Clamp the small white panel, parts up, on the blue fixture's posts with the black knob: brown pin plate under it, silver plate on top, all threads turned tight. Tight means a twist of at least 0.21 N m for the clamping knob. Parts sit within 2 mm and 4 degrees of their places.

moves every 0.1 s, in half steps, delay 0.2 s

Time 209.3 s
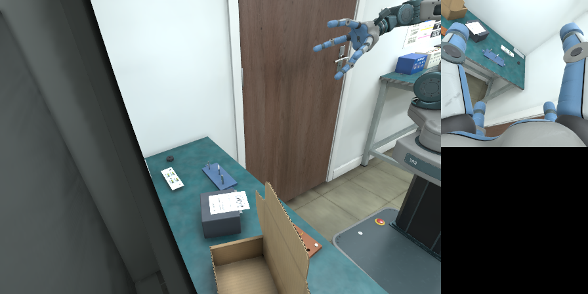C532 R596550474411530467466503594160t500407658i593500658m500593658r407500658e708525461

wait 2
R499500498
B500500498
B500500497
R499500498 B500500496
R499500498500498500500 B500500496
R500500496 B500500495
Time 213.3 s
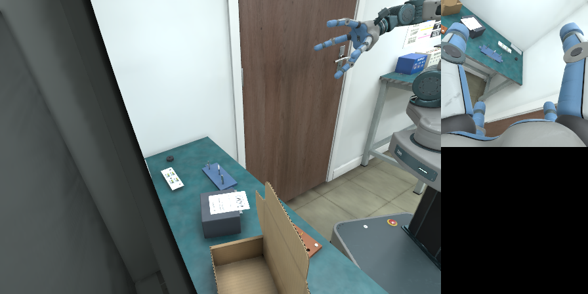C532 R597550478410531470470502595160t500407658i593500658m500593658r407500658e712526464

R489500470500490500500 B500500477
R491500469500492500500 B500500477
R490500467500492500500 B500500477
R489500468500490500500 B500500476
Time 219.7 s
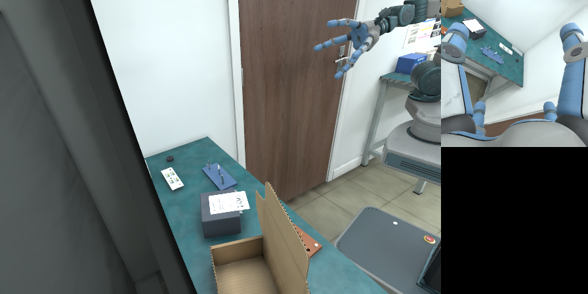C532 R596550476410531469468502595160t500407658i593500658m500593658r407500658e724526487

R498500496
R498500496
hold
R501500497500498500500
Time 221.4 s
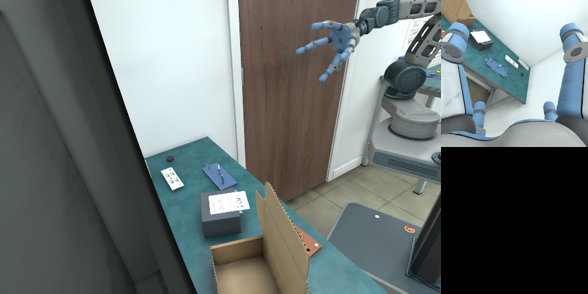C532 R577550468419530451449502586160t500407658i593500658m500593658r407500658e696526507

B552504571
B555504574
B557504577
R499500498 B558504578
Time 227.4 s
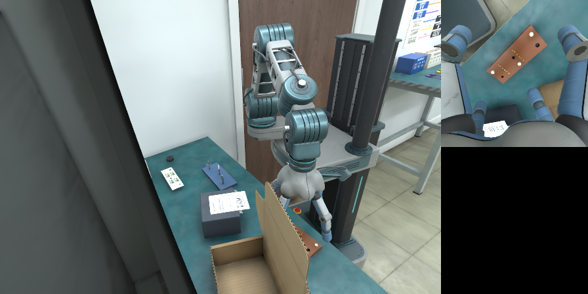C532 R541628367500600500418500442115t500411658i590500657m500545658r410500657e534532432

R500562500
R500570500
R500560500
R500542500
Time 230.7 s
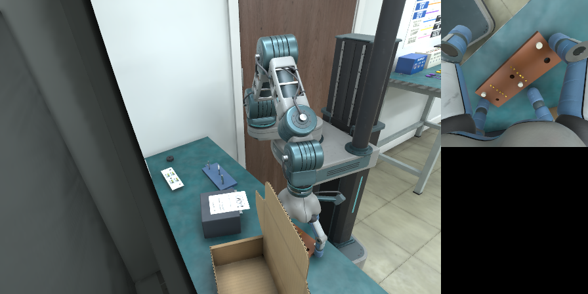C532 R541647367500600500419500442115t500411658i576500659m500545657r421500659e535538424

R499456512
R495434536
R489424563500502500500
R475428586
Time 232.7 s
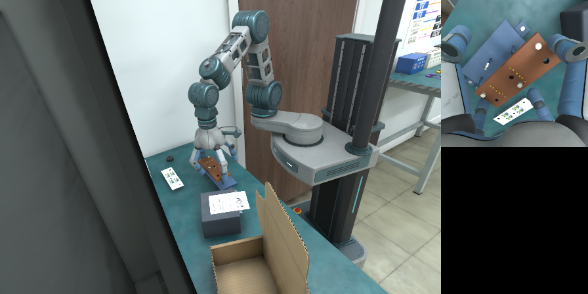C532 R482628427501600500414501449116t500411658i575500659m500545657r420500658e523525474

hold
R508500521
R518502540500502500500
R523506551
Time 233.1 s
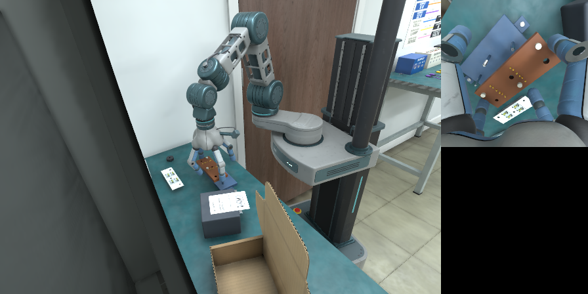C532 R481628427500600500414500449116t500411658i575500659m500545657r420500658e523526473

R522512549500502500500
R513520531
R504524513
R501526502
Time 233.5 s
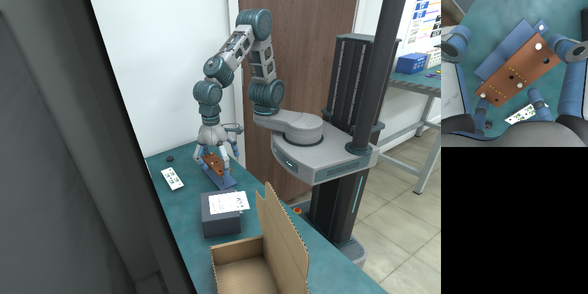C532 R486630438500600500413500451116t500411658i575500659m500545657r420500658e528524481

R500526500
R500532500
R500540500
R500538500
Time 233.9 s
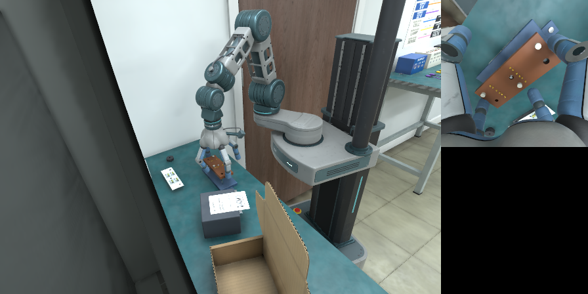C532 R486636439500600500413500451116t500411658i575500659m500545657r420500658e525525478

R500530500
R500516500
hold
hold
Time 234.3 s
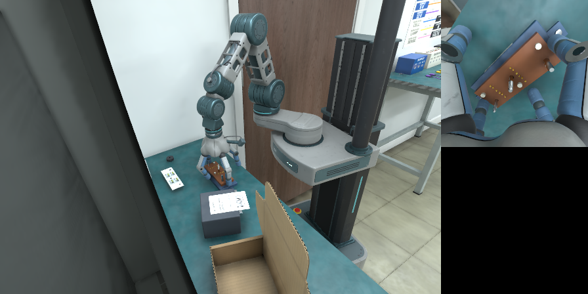C532 R486644439500600500413500451116t500411658i575500659m500545657r420500658e521527474

R500500500i501500501m500510501r500500501
Ri498500502m500511501r503500502
Ri496500502m500511501
Ri496500502m500511500r504500502
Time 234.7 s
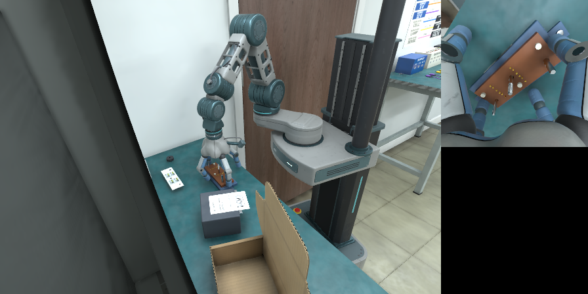C532 R486644439500600500413500451120t500411658i576500659m500550658r419500658e521527474

Ri498500502m500511500r503500502
Ri499500501m500511499r502500501
Ri503500500m500509500r499500501
Ri507500499m500507500r496500500
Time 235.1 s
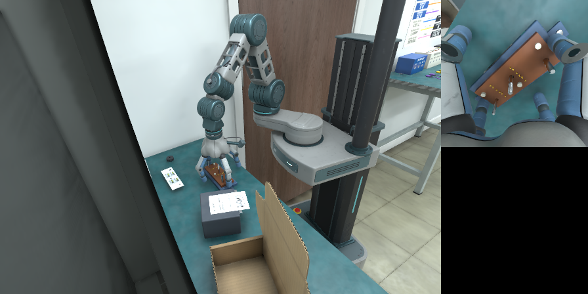C532 R486644439500600500413500451133t500411658i575500661m500563658r419500660e522527475

Ri511500497m500505500r493500498
Ri511500497m500505500r489500496
Ri510500497m500504500r489500496
Ri505500499m500504500r496500498
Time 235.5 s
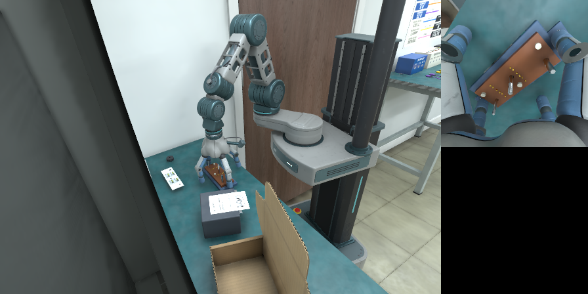C532 R486644439500600500413500451141t500411658i583500660m500571658r414500659e522527475

R500496500t500501500i501500499m500515499r504500500
R500476500r505500501
R496450502499500503500
R474428515496500520500
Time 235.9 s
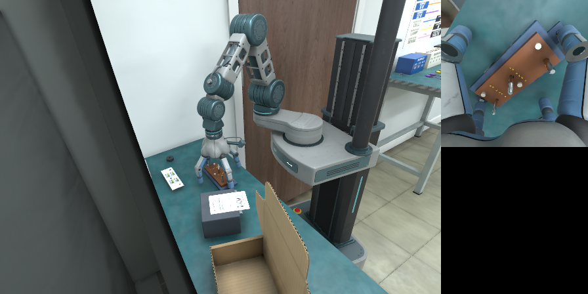C532 R486643439500600500413500451151t500411658i589500658m500581658r410500657e522527475

R447418528494500538500
R422424536493500550500
R402438532495500549500
R385458516498500523500
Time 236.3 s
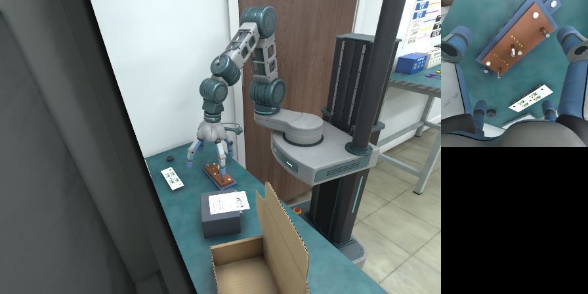C532 R478627443481598497415482451157t500412658i589500657m500588657r412500657e531523484

R376474496501498493500
R383502475507498463500
R402524464510500444500
R437538471507500456500e372560434
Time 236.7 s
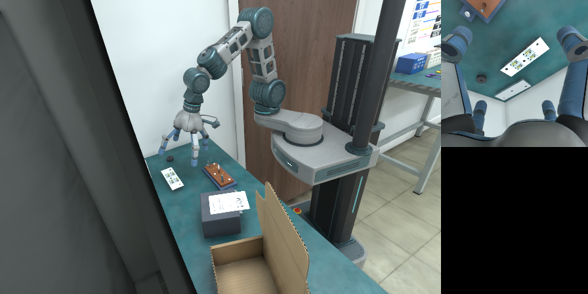C532 R451620444478598496416479450157t500412658i589500657m500588657r412500657e520525480

R471544487503500479500e430544470
R496528500
R499512498500500500500
hold
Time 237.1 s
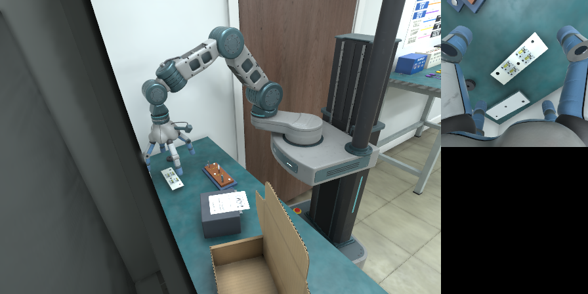C532 R443627440500600500414500450157t500412658i589500657m500588657r412500657e502534471

hold
R498520501
R496544502500502500500
R497564504
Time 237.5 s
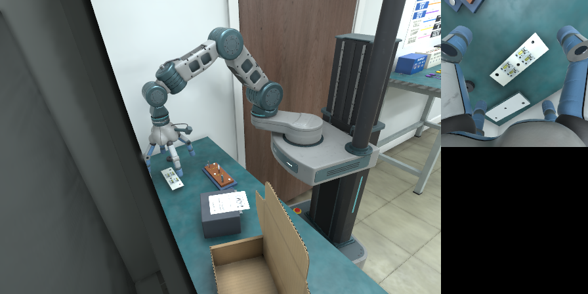C532 R442628440500600500414500450157t500412658i589500657m500588657r412500657e502535470

R497574504
R497564504
R498546501
R500522500
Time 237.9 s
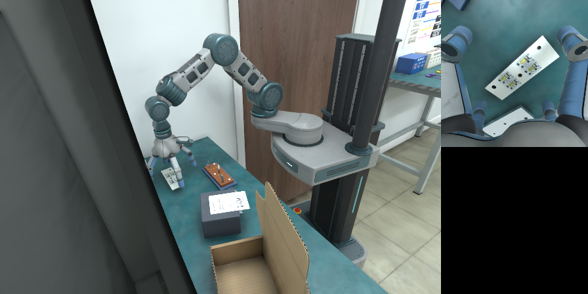C532 R442644441501600500413501450157t500412658i589500657m500588657r412500657e496540468

R503506501500502500500
hold
R500500500
Ri498500500r503500500
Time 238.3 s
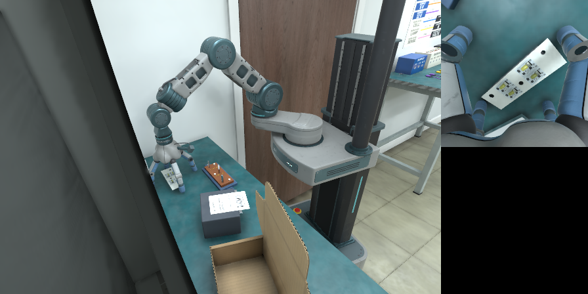C532 R442647441500600500413501451157t500412658i589500657m500588657r412500657e495541468

Ri492500502r508500502
Ri492500502r508500502
Ri492500502r508500502
Ri494500501r506500501
Rr505500500
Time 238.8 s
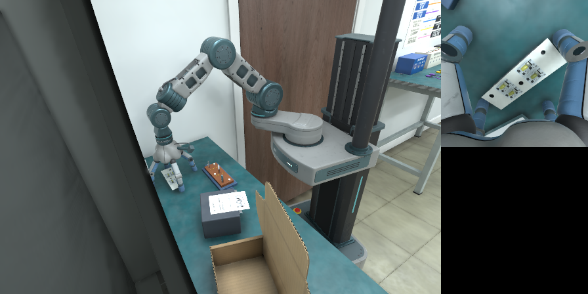C532 R442647441500600500413500451157t500412658i581500659m500588657r419500659e495541468

Ri496500500r504500500
Rr504500500
Rr505500500
Rr506500500
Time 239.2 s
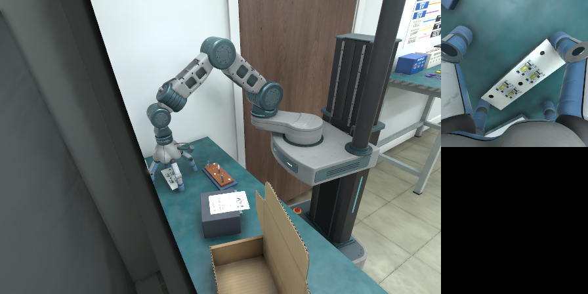C532 R442647441500600500413500451157t500412658i579500659m500588657r422500659e495541468

hold
Ri496500500r504500500
hold
R500496500500498500500
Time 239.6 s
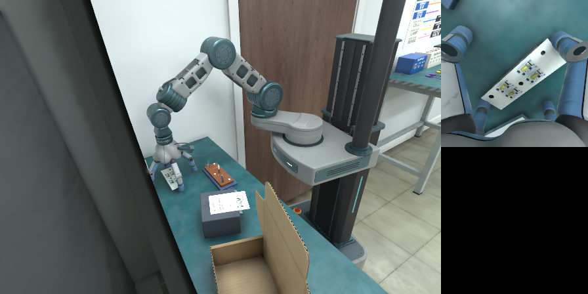C532 R442647441500600500413500451157t500412658i579500659m500588657r424500659e495541468

R502476499500494500500
R504456500500484500500
R513452498500458500500
R517458498500432500500
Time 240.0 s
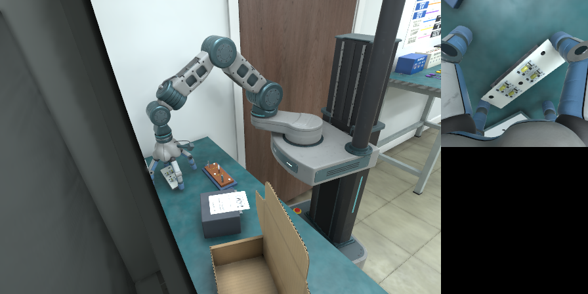C532 R442642441500600500416500446157t500412658i579500658m500588657r423500658e497539468

R521462497500418500500
R522464496500412500500
R523466493500410500500
R522470496502412499500e523494511
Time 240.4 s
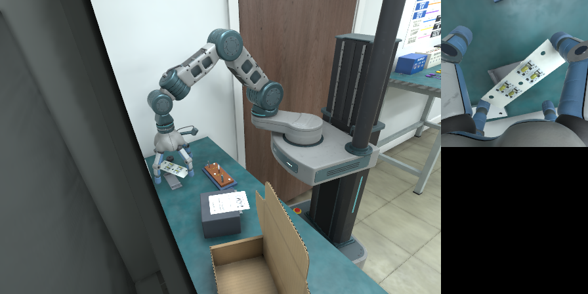C532 R446633440500600500459500409157t500412658i579500658m500588657r423500658e503535471

R522474496502412499500
R523478497499412498500
R522482496499412498500
R522486496502412499500
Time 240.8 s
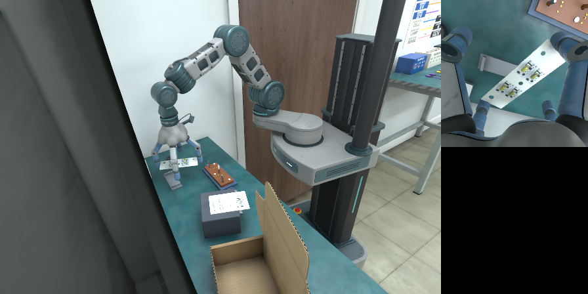C532 R451628439500600500517500401157t500412658i579500658m500588657r423500658e507534473

R522490496502412499500
R522496496500412500500
R522502496500412500500
R522504496500412500500
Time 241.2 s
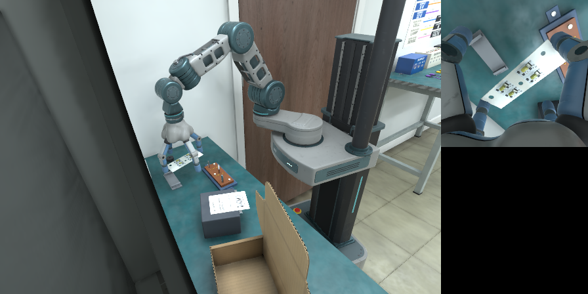C532 R456625438500600501574500433157t500412658i579500658m500588657r423500658e510532474

R522508496499412498500
R522510496499412498500
R521510497500416500500
R521510497500424500500
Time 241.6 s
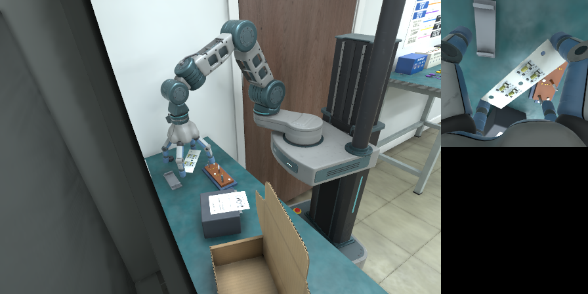C532 R461627437501600500600499502157t500412658i579500658m500588657r423500658e514530475

R514506497500442500500
R510504497500460500500
R506502499500480500500
R503500501500494500500
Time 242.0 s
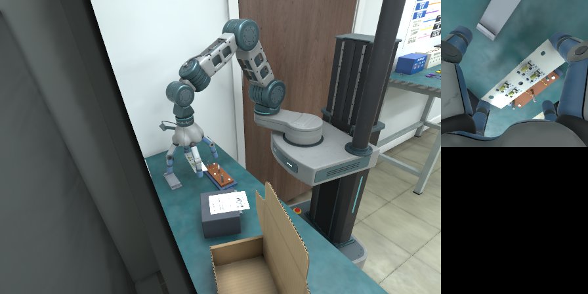C532 R464628437500600501590499543157t500412658i579500658m500588657r423500658e515530475

R500500500
hold
R502500499
R517502503501500497500
R535504503504498494500
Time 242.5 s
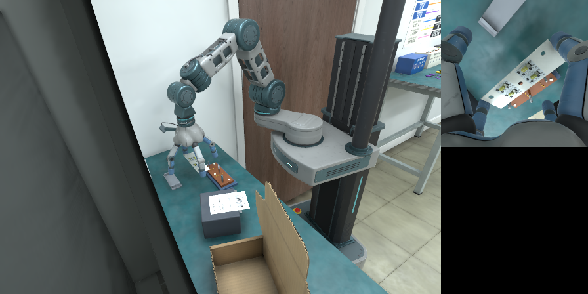C532 R465629436500600501587499548157t500412658i579500658m500588657r423500658e515530475

R551506504505500491500e517498507
R559508502506500490500e519502506
R563510505506500490500e517500503
R558514505505500491500e513494500
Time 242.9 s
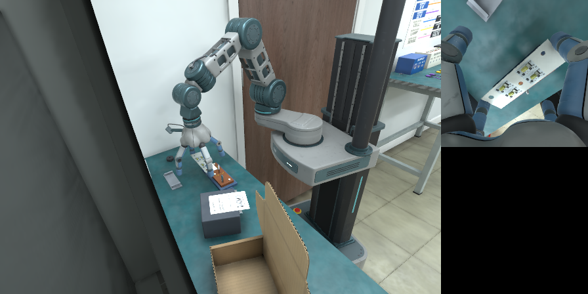C532 R473630437505600503587494548157t500412658i579500658m500588657r423500658e518529475

R538522504503500492500e504498498
R517524503
R506516499
R502506499
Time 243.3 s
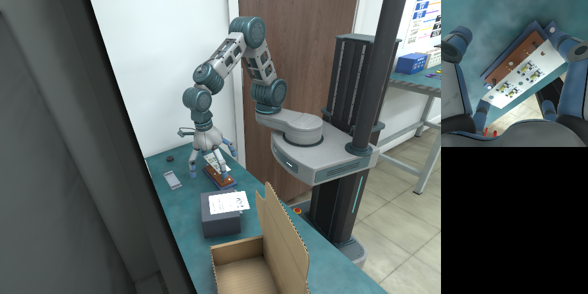C532 R483633438510599506587488548157t500412658i579500658m500588657r423500658e520529476

hold
hold
R500504500
R500510500
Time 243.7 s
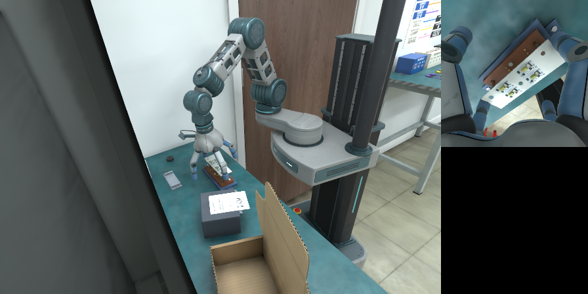C532 R484635438511599506587487548157t500412658i579500658m500588657r423500658e520530475

R500516500
R500518500500498500500
R500516500
R500514500
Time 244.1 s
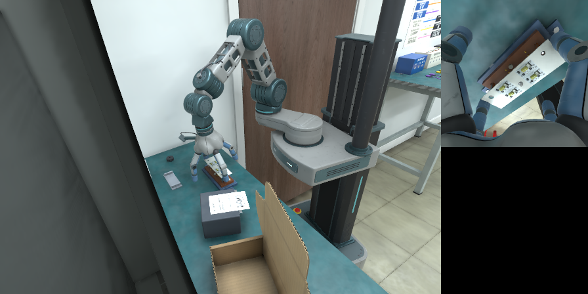C532 R484638438511599506586487549157t500412658i579500658m500588657r423500658e519530474

R499516498
R499516498
R500514500
R498514501
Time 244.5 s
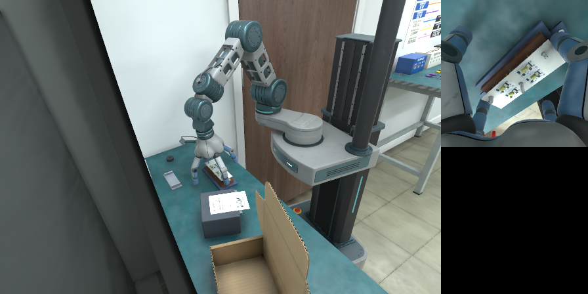C532 R484641438511599507586487549157t500412658i579500658m500588657r423500658e518531473

R500512500
R500508500
R500504500
hold
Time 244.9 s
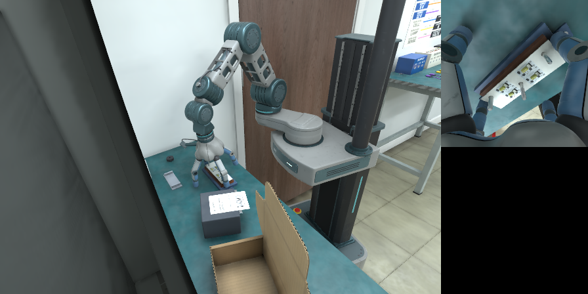C532 R484644438511599507586487549157t500412658i579500658m500588657r423500658e516532472

hold
Ri497500501r503500501
Ri499500500r501500500
Rt500499500i501500500m500501500r499500500
Ri502500500r498500500
Rt500501500i502500500
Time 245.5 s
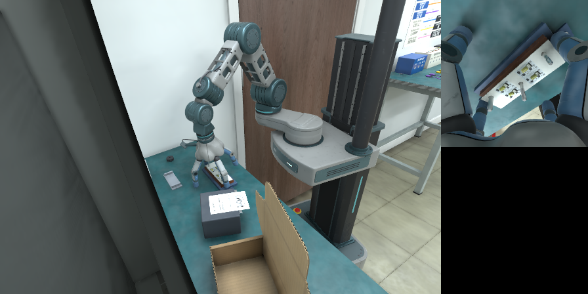C532 R484644438511599506586487549157t500412658i580500658m500588657r422500658e516532472

hold
R500498500t500501500i506500500m500499500r492500500
R500486500r492500500
R500470500r493500499
R500454500i502500499
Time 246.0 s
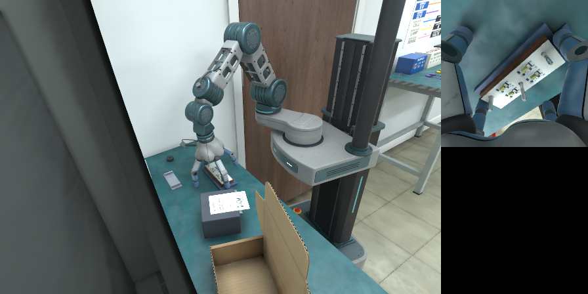C532 R484644438511599506586487549157t500412658i585500658m500589657r417500658e516532472

R500446500
R500452500
R500466500i501500500
R500484500
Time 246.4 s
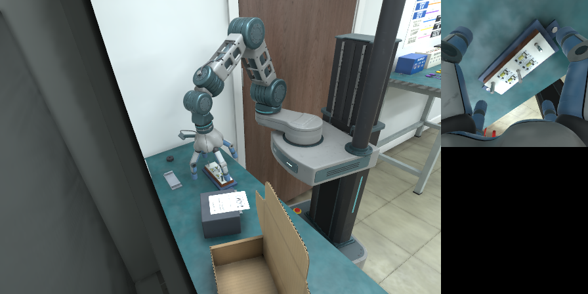C532 R484634438510599506586488549157t500412658i588500657m500588657r412500657e520529475

hold
R500500500
hold
Rt500498500i501500500m500497500r499500500
Rm500486503
Rt500499500
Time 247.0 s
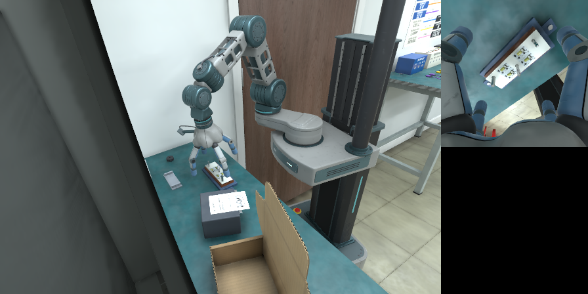C532 R484630438511599506586487549157t500412658i589500657m500587657r412500657e521528476

Rm500486503
Rm500486502
Rm500486501
Rm500486501
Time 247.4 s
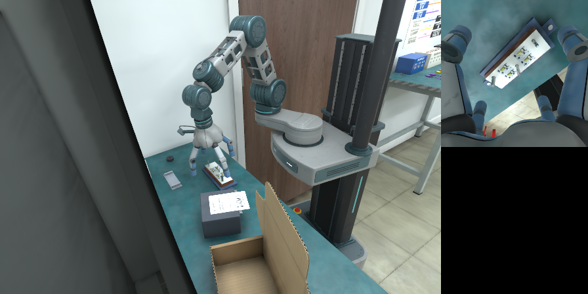C532 R484630438511599506586487549143t500411658i590500657m500573661r411500657e521528476

Rm500486500
Rm500486500
Rm500486499
Rm500486498
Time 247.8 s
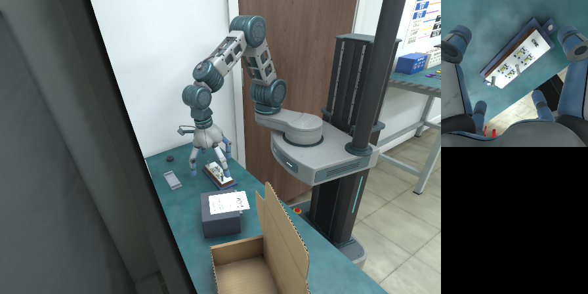C532 R484630438511599506586487549126t500411658i590500657m500556662r411500657e521528476

Rm500487498
Rm500487497
R498498501501502502500m500487497
R490496503500514509500m500487496
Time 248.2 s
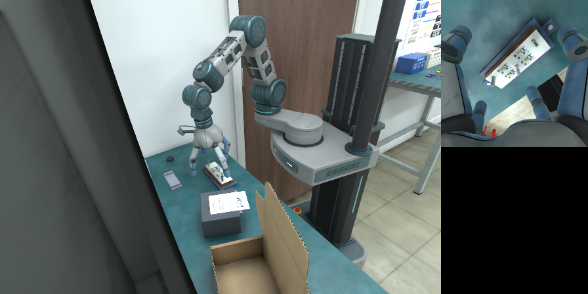C532 R484630438511599506586487549108t500411658i590500657m500538659r411500657e521528476

R479494503498528519500m500487496
R467490510494544529500m500488495
R457486512489558537500m500488495
R451486513484566541500m500488494
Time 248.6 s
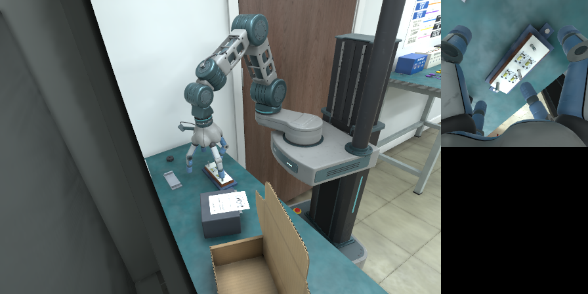C532 R480630439502600505593496536094t500411658i590500657m500524655r411500657e523527477

R447486515479568544500m500489494
R446486513474568542500m500489493
R445486516467566541500m500489493
R444486514461566539500m500490492
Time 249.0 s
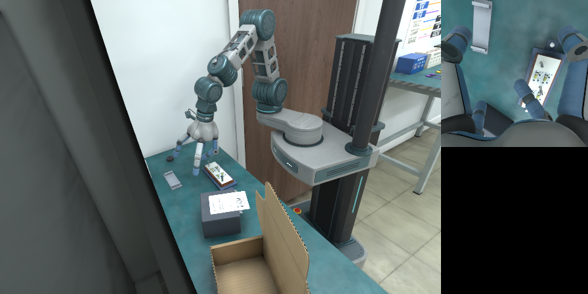C532 R468626441472596498595527486081t500411658i590500657m500510649r411500657e530525483

R443488515459566534500m500490492e514508506
R440490514454564525500m500490492
R438494515450564516500m500491491
R434498515447566506500m500491491
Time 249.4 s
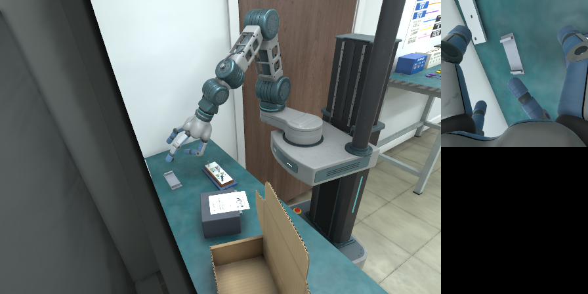C532 R455623445446584493566537434068t500411658i590500657m500498639r411500657e534525486

R432500516449566496500m500492491
R432502516453566485500m500492490
R431506514455566476500m500493490
R431510514462566468500m500493490
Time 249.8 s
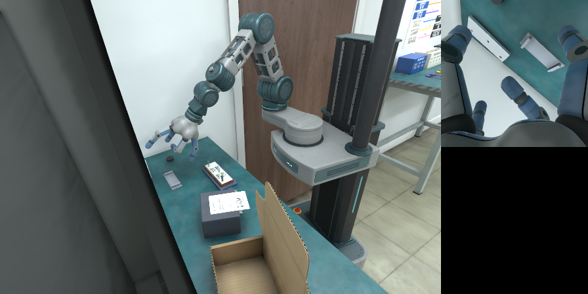C532 R439623448441581491517502401057t500411658i590500657m500486627r411500657e527528485

R435510514468566462500m500494490
R435512514473568460500m500494489
R435512514479568457500m500495490
R435514514483568457500m500497492
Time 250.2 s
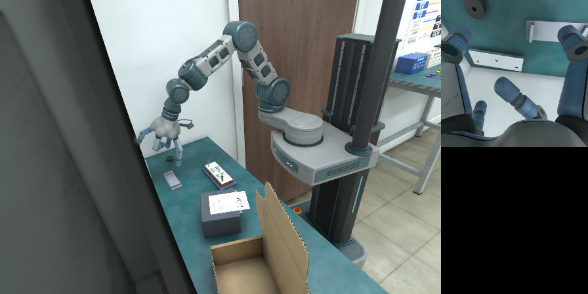C532 R427625451458591494471480407050t500411658i590500657m500479617r411500657e515532482

R437516513489570459500m500499493
R439520512495568462500m500500495
R445526511500560469500m500500495e404584467
R466536508501540479500m500500495
